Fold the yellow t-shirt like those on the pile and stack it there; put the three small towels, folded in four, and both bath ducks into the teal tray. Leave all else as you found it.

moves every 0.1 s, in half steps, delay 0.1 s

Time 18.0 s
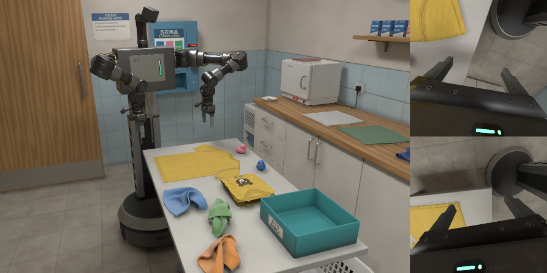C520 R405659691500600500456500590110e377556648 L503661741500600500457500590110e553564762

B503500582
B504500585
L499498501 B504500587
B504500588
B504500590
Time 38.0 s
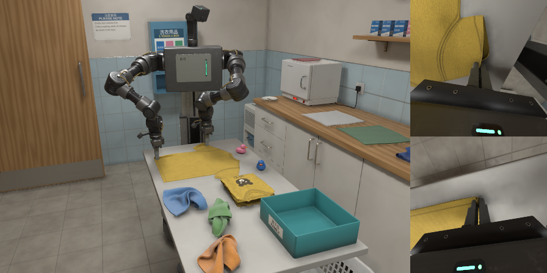C520 R428687666500600501470499596005e380581672 L499685712500600501471499596002e542593676

R503486497504500501500 L505456483504500501500
R503486494504500501500 L508456480504500501500e522452488
R503486491504500501500 L508454472506500503500
R503486489506500503500 L511454466507500501500
R503486489506500503500 L514454460507500501500
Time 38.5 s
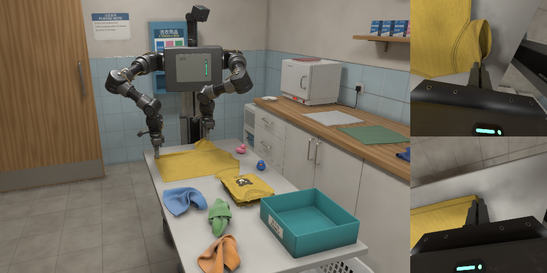C520 R429684665499600505470495595003e382578671 L500675707498600505471495595002e547582673

R504486490506500503500 L515456456507500501500
R504486487507500501500 L515458450506500503500
R505488486507500501500 L516462446506500503500
R505488483507500501500 L519466440507500501500
R505490483506500503500 L522474437507500501500
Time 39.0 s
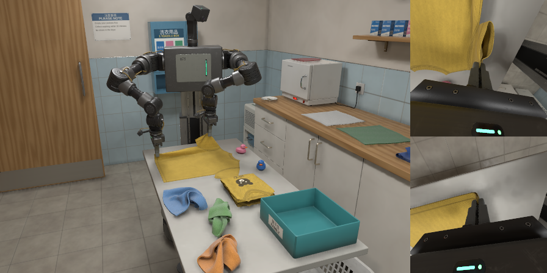C520 R430681662498599510470490595003e385576669 L503665696497600509471490595002e558571673

R507492482506500503500 L520480433507500501500
R507494482507500504500 L522486432506500503500e528474505
R507496482509500503500 L523494430506500503500e521482501
R505498480507500501500 L522502432506500503500
R505502483507500501500 L520512433507500501500
